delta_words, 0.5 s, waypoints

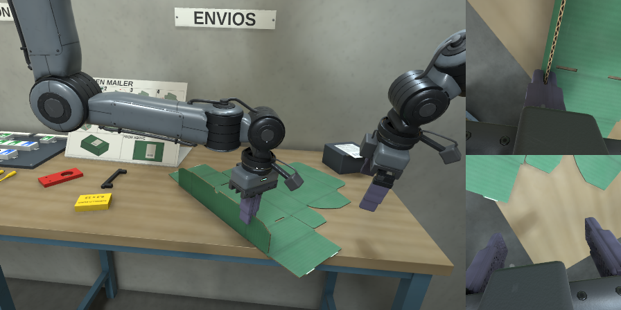R 289 284 538, -4 95 32, 33 -29 90, 94. L 44 373 552, -10 99 6, 78 4 62, 3. Base. Camera 435, 1 38 92, 100 -3 0

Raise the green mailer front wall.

R right 0 L right 67 down 2 away 26 ccw 22 close 2 B500500500
